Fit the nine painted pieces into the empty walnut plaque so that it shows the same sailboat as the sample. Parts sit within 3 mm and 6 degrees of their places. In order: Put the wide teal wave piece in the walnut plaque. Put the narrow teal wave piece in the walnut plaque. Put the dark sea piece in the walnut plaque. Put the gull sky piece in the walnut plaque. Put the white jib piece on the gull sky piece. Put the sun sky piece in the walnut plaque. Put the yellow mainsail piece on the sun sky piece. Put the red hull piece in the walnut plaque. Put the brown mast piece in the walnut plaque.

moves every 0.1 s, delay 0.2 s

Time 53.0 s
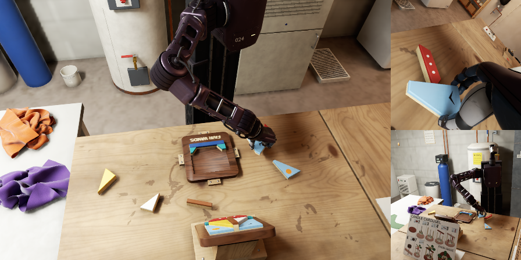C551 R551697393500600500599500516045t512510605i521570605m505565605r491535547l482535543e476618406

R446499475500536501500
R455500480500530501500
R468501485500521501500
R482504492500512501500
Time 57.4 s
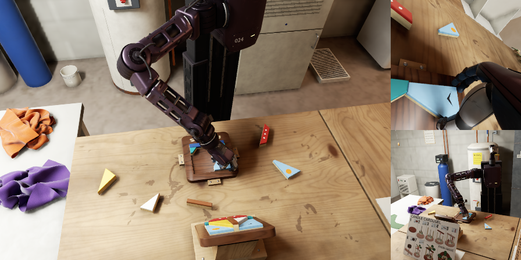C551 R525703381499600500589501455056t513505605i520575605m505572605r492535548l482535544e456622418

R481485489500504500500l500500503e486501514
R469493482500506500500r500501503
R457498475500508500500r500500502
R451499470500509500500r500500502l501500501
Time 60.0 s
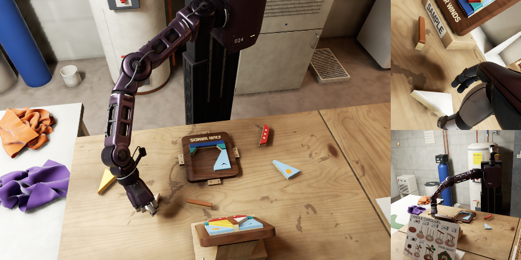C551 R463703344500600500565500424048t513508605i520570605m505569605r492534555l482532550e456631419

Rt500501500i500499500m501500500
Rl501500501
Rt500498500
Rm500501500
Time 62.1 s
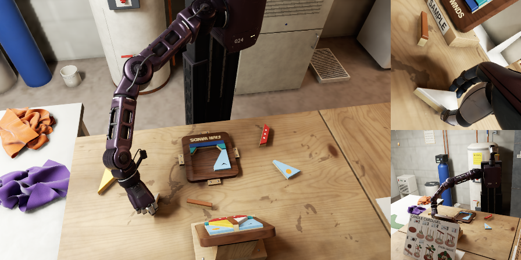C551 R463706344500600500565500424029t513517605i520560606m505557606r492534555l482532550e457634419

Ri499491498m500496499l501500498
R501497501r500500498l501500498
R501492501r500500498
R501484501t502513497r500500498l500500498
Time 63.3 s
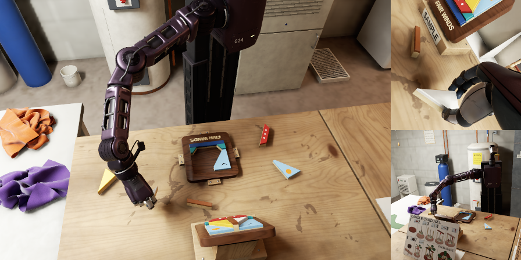C551 R463695344500600500565500424025t512520604i521559606m505556605r492534548l482533544e453628422

R501498502
R501494502e500497501
R501487501r499501499l500501499e500490501
R501480501t503516496m500495499e499485502
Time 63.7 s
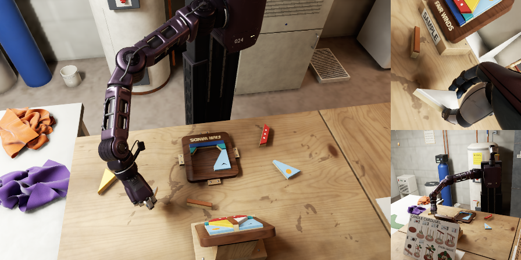C551 R463695344500600500565500424025t512520604i520559606m505556604r492535548l482534543e453628422

R501481501e499486502
R501484502500501500500e500488501
R501483501e501484500
R501480501e501480499
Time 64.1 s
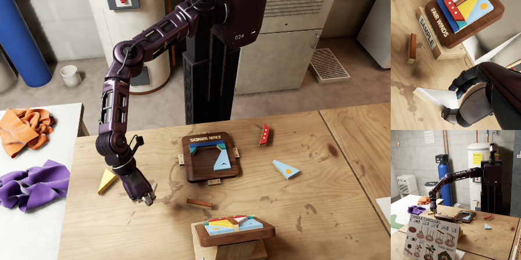C551 R463688344500600500565500424025t513520604i520559606m505556605r491536547l482535542e452623422

R501480501e501481499
R501482502e501484500
R501481502e501482499
R501481501e502480498
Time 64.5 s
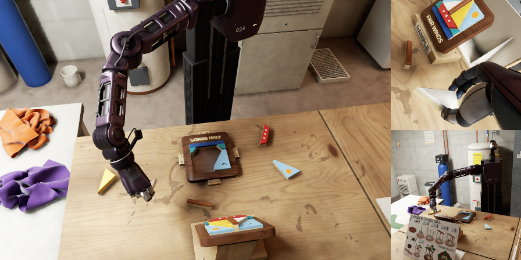C551 R463680344500600500565500424025t513520604i520559606m505556605r491536547l482535542e452615422

R501486501e503484497
hold
hold
hold
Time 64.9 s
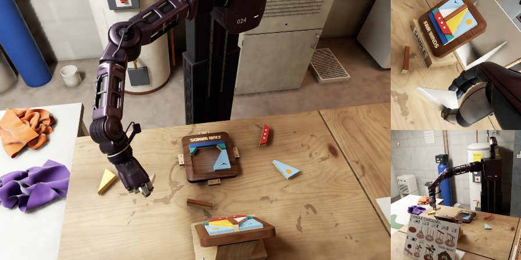C551 R463674344500600500565500424025t513520604i520559606m505556605r491536547l482535542e452608422

hold
hold
R503499504500497500500
R505500507500493500500
R510502513500485500500
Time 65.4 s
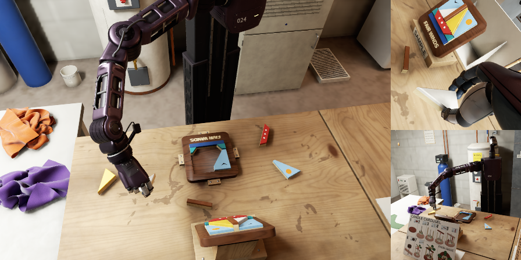C551 R463674344500600500565500424025t513520604i520559606m505556605r491536547l482535542e452608422

R515504519500477500500t501516496i498488497
R520506525500469500500
R522507529500464500500
R523507531500462500500
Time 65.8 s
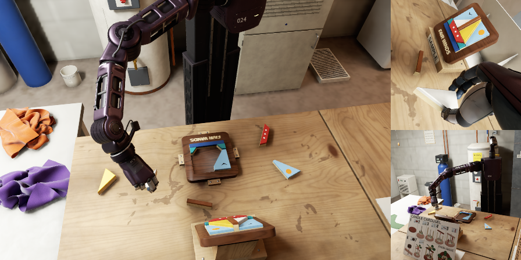C551 R466675348500600500578500438025t513520604i520559606m505556605r491536547l482535542e452608423

R524507531500461500500
R524508530500461500500
R524508528500461500500
R524508527501461500500e513503490
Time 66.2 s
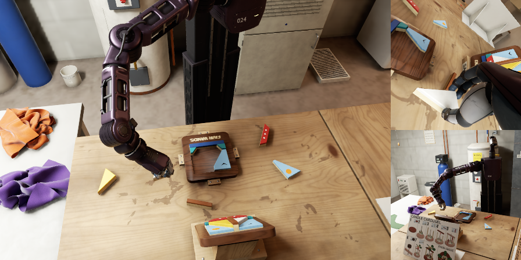C551 R475679360500600499599500485025t513520604i520559606m505556605r491536547l482535542e453610422

R524508527501461500500
R523507525500461500500
R523508524500461501500e517498485
R523508522500461501500e521492482
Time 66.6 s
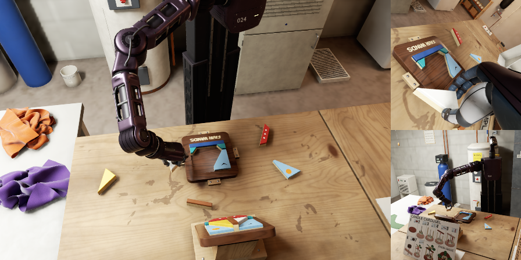C551 R484682371501600499592500540025t513520604i520559606m505556605r491536547l482535542e457611419

R522506520501461500500e525486481
R522507519501461500500e527489481
R521507517500461500500e528490482
R521508516500462501500e527494485
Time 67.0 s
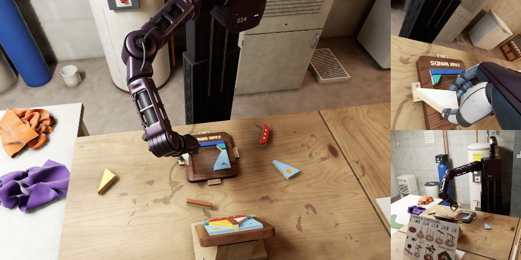C551 R493686380501600500557500582025t513520604i520559606m505556605r491536547l482535542e464609412

R521507515500462501500e528495486
R521507514500461500500e527497488
R521507513500461500500e528497489
R521508512500462500500e529498490
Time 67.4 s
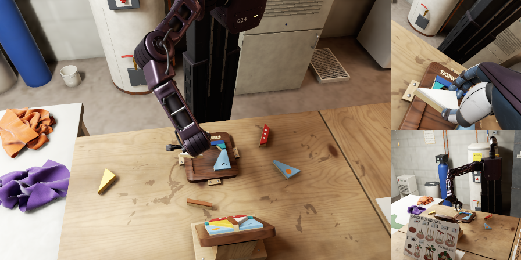C551 R502689386500600500505500600025t513520604i520559606m505556605r491536547l482535542e475605406

R521508511500461500500
R520507510500462500500
R519507510500463500500
R517506508500467500500
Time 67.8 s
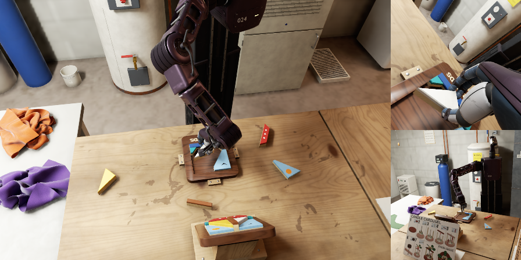C551 R511693391500600500445500583025t513520604i520559606m505556605r491536547l482535542e490605401

R515506507500472500500e520498497
R510503505499481500500
R506501503499489500500
hold
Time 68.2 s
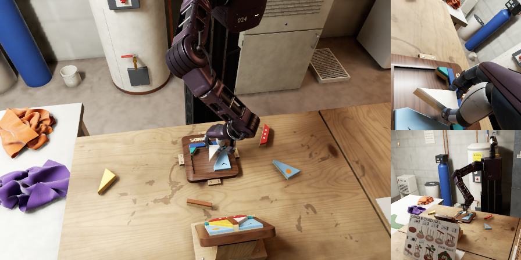C551 R518696394500600501414500552025t513520604i520559606m505556605r491536547l482535542e498604400

R501500501500499500500
hold
hold
hold
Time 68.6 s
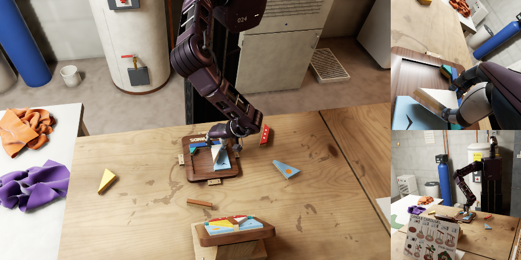C551 R519696394500600500411500546025t513520604i520559606m505556605r491536547l482535542e498604400

R500500502
R499502503500499501500
R499504503499499501500
R500505502
R501505501
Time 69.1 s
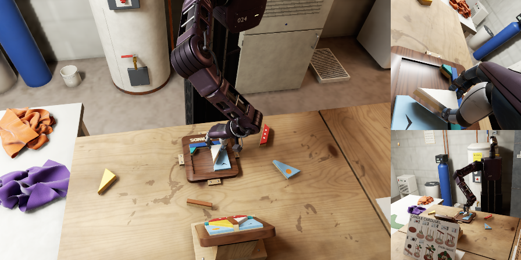C551 R518697394499600500411499545025t513520604i520559606m505556605r491536547l482535542e499605400

R500505501
R500505501
R501505501
R502505500
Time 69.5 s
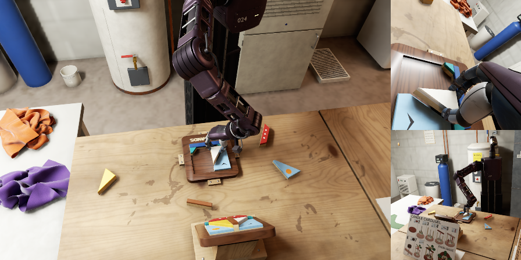C551 R518699394499600499411500545025t513520604i520559606m505556605r491536547l482535542e500607400

R502505500
R502505500
R501504501
hold
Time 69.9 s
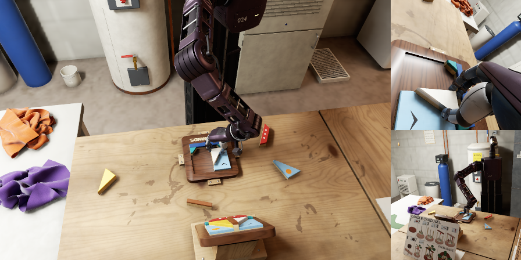C551 R519701394499600499411500545025t513520604i520559606m505556605r491536547l482535542e501608400

R501500501t502516496i498487496
hold
hold
R501499501t502511498i498491498m500497499
Rt500503500i499497500m500499500
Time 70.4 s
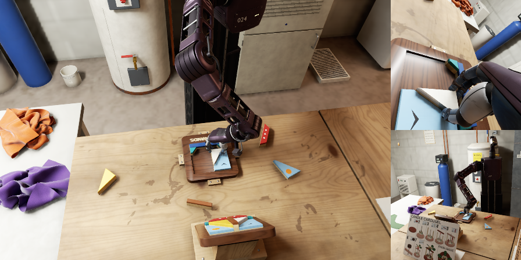C551 R519702394499600499411500545025t513520604i520559605m505556605r491536547l482535542e501609400

R501498501t500499500i500501500m500501500
Rt500497500i500503500m500504500
R501496501t500495500i500505500m500507500
R500493501m500507500r500500501l500499501
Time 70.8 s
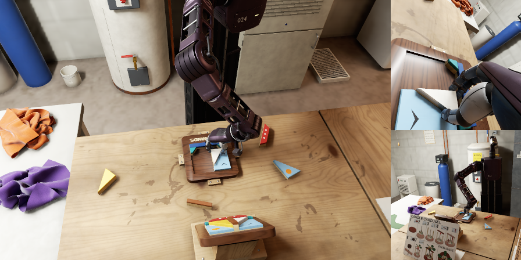C551 R519702394499600499411500545028t512518605i520560606m505557605r491536547l482535542e501609400

R500487501t500498500r500498505l500498504
R500483501i500500499r500499504l501497504
R500484501r500499506l501499505
R500488502r500499504
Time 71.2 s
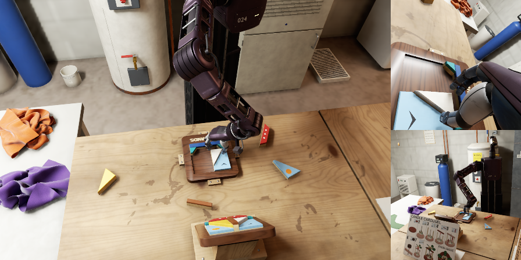C551 R519698394500600499411500545037t512514605i520565606m505564605r491535550l481534545e500607400

Rm500499500r500499504
Rr500500502l500500501
Rl500500501
Rl500500501
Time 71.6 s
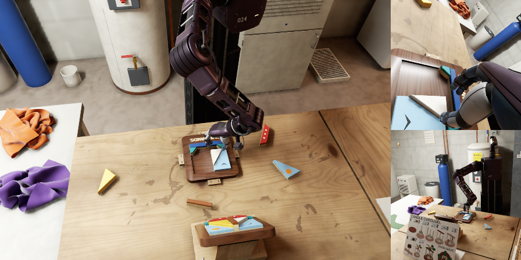C551 R519694394499600499411500545036t512514605i520564605m505563605r491534555l482533549e498604400

R500499501
hold
hold
hold
R500500501
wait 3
R502494501500503500500t500489500i500511500m500511500e503495499
R504487500500508500500e503488499
R508476499500516500500
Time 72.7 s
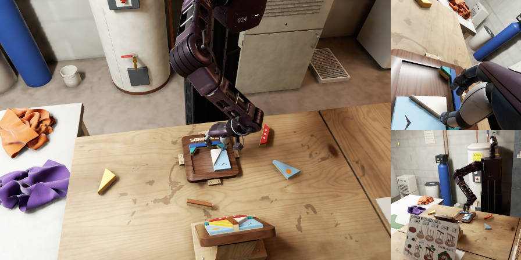C551 R519694394499600500411500546037t512514605i520564605m505564605r491534555l482533550e498604400

R512468498500524500500
R515465497500532500500e506474500
R518466496500537500500m500501500e506473501
R520476495500539500500e502486501
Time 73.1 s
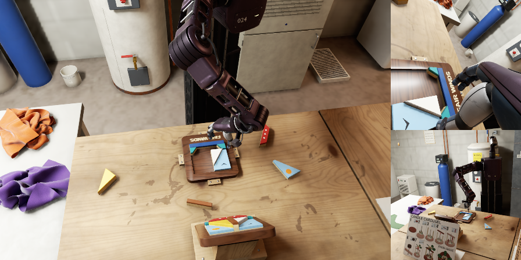C551 R522684393499600499426500567058t512504605i520575605m505574605r491534555l482533550e498598400

R520488496501540500500
R519495495501540500500
R518498495500540500500e484514501
R519500496500540500500e480517502
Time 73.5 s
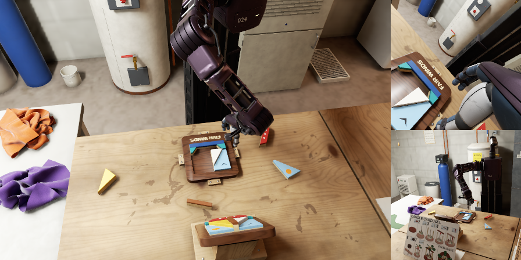C551 R530676391499600500473499596059t512503605i520575605m505575605r491534555l482533550e499592400

R519500497500540499500e477517503
R520500497500541499500e475515504
R519500496499540500500
R519499496499540500500
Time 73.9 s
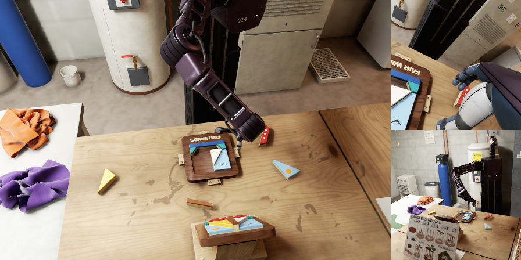C551 R539676388499600501537499593059t512503605i520575605m505575605r491534555l482533550e490599401

R519499496499540499500
R519499496499540499500
R520499496499540499500
R520500497499540499500
